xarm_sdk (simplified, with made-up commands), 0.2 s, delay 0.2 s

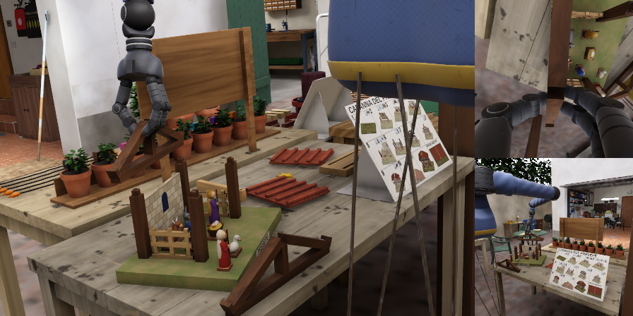R 716 166 309, -14 21 -97, -87 -50 2, 17, tips 0 -20 176, 15 20 178, -15 20 178. Base. Camera -355 817 554, 73 -64 -26, -67 -73 -9
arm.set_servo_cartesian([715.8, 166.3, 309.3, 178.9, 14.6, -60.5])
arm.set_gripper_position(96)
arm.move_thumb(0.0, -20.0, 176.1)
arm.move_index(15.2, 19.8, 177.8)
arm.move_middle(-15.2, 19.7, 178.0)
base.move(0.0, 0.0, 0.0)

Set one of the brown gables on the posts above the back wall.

arm.set_servo_cartesian([697.9, 161.7, 293.5, 177.7, 14.8, -59.5])
arm.set_gripper_position(12)
arm.move_thumb(0.0, 10.6, 160.4)
arm.move_index(15.2, -3.7, 168.0)
arm.move_middle(-15.2, -4.8, 167.5)
